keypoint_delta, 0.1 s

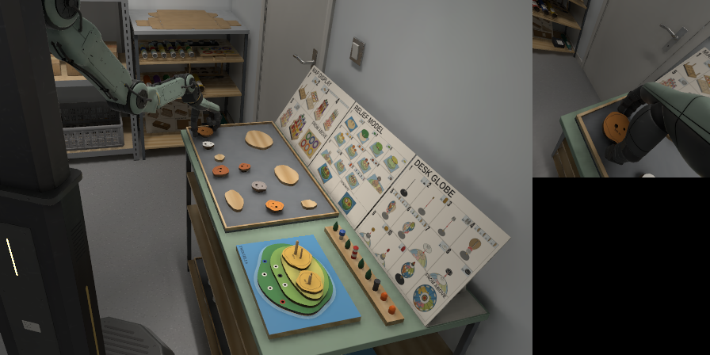R -179 869 1695, 0 100 0, 66 0 75, 75, tips 19 9 149, 31 103 150, 8 103 150, -13 49 79. Base. Camera 904, 5 54 84, 100 -8 0

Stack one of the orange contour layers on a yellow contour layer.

R501500500502500504496500497t500501500i500499500m500499500r500500500 B500500500
